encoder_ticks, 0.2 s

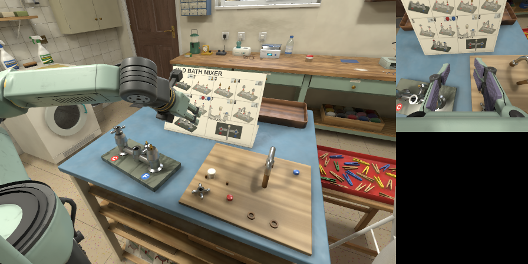R joints -75 109 62 138 102 77 -70, 680 -7 221, 74 0 -67, -3 -100 -4, 52. Torso joints 617. Base. Camera 216 -256 508, 76 35 -56, 40 -92 -4
1194,3287,2752,3621,3205,2923,1250,52,617,0,0,2048

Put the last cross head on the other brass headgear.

1274,3278,2750,3611,3095,2982,1266,52,618,0,0,2048
